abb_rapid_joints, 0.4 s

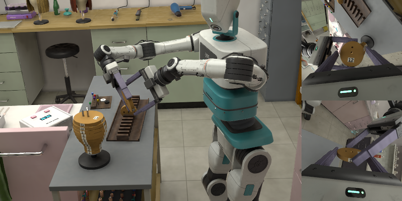R joints 83 12 -65 58 120 -82 -136, 517 91 267, -26 77 -58, 11 62 78, 108. L joints 133 48 -124 128 -114 38 -48, 509 83 275, 65 -44 -62, -28 62 -74, 113. Torso joints 403. Base. Camera 725 1531 994, -18 -88 -45, -97 23 -6
T_ROB_R: MoveAbsJ [83.3,11.8,-64.7,57.7,120.3,-81.9,-135.6], vmax, fine, tool0;
T_ROB_R: g_MoveTo 108.4;
T_ROB_L: MoveAbsJ [132.7,48.4,-123.6,128.2,-114.3,37.7,-48.0], vmax, fine, tool0;
T_ROB_L: g_MoveTo 112.7;
Set_torso [402.7];
Set_base [0.0,0.0,0.0];

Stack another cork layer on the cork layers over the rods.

T_ROB_R: MoveAbsJ [83.3,11.9,-64.7,57.7,120.3,-82.0,-135.7], vmax, fine, tool0;
T_ROB_R: g_MoveTo 128.0;
T_ROB_L: MoveAbsJ [132.7,48.4,-123.7,128.2,-114.3,37.7,-48.1], vmax, fine, tool0;
T_ROB_L: g_MoveTo 83.7;
